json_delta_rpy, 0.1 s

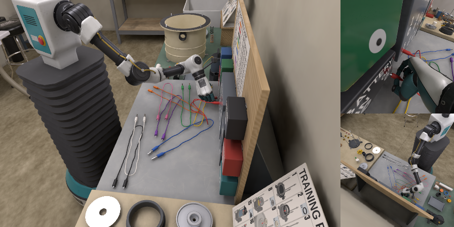R 340 -679 819, 26 -34 -90, -82 -58 -2, 2, tips 18 35 106, 20 57 108, 7 46 62, -10 44 56, -22 42 51. Base. Camera -604 -1084 1583, 62 46 -64, 56 -83 -5

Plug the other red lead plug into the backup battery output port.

{"arm": {"grip": 0.00, "thumb": {"thumb_x": 0.6, "thumb_y": 1.1, "thumb_z": -1.1}}}
